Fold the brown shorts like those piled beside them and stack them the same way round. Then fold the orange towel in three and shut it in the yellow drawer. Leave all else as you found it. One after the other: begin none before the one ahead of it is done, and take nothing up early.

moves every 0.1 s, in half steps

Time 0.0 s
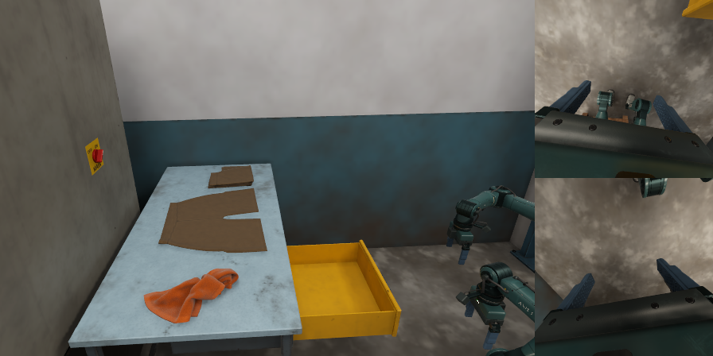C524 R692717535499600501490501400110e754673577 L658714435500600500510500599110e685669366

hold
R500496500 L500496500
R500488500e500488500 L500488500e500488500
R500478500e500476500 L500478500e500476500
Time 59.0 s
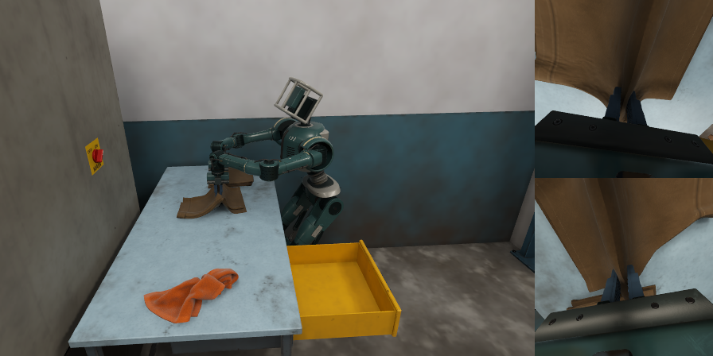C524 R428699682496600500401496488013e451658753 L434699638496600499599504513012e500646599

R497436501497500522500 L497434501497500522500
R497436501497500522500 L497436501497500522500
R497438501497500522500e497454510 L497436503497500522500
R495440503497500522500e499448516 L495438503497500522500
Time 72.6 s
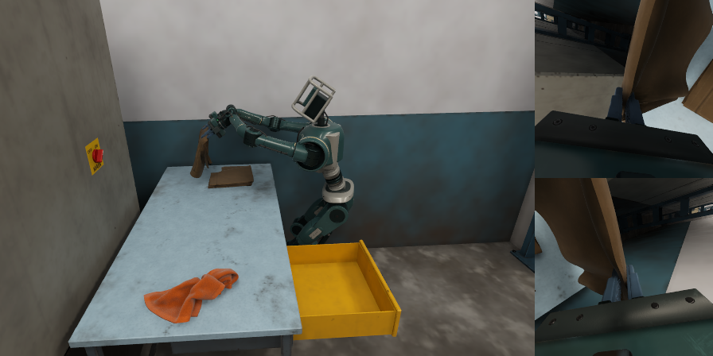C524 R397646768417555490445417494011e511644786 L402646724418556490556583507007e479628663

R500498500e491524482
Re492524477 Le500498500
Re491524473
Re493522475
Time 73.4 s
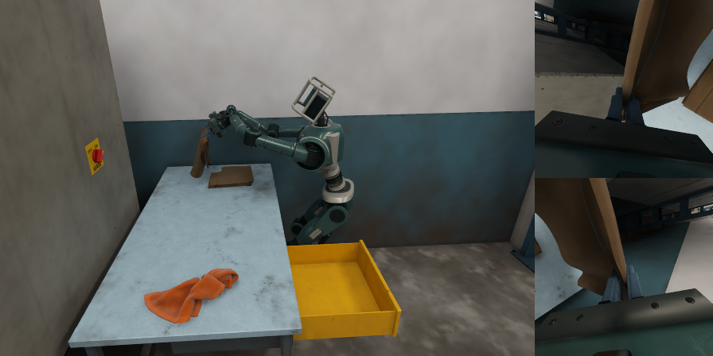C524 R397646768417555490445417493011e508653775 L402646724418556490556583506007e479628663

R500498500
hold
hold
hold
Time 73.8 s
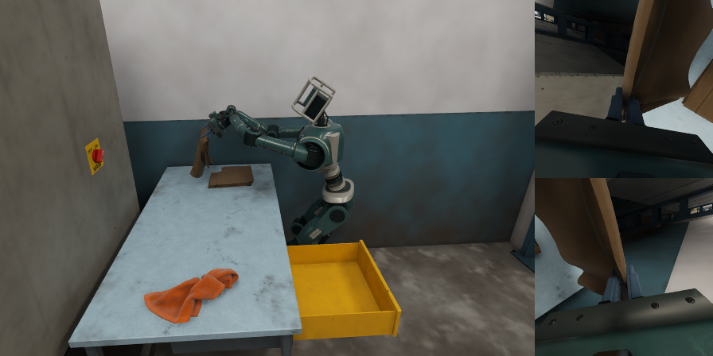C524 R397646768417555490445417493011e507654774 L402646724418556490556583507007e479628663

hold
hold
hold
hold
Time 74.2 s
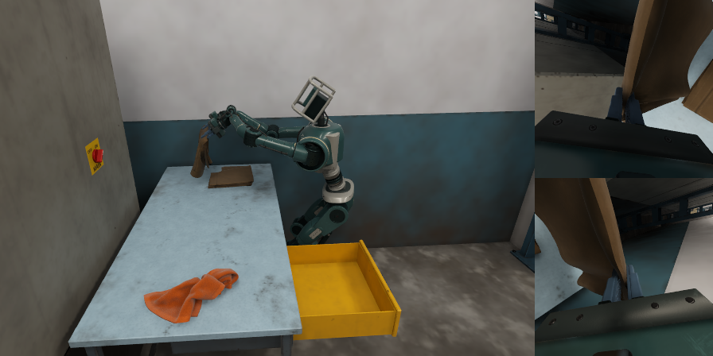C524 R397646768417555490445417493011e507654774 L402646724418556490556583507007e479628663

hold
hold
hold
hold
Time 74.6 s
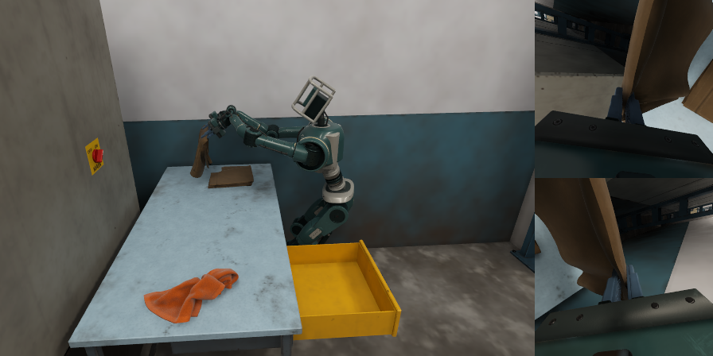C524 R397646768417555490445417493011e507653774 L402646724418556490556583507007e479628663

hold
hold
hold
hold
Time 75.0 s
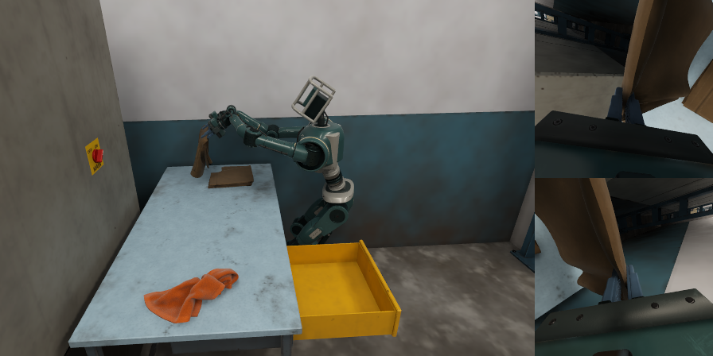C524 R397646768417555490445417493011e507653774 L402646724418556490556583507007e479628663

hold
hold
R500502500 L500502500
R497510497 L499510498
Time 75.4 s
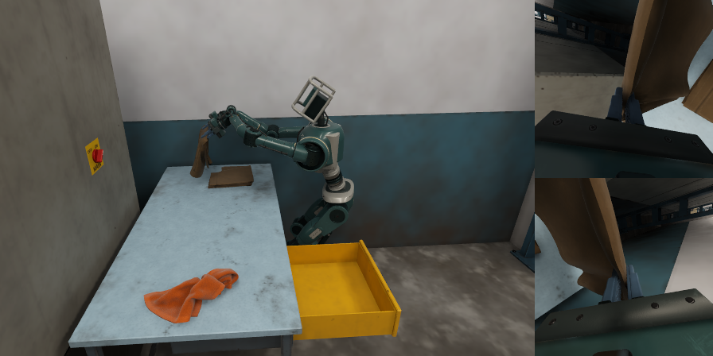C524 R397646768417555490445417493011e507654774 L402646724418556490556583507007e479628663

R497522495 L499522496
R496534493e503516510 L498532494
R497540495499500498500e507514519 L500540494
R503542497e507524517 L505542497500498500500
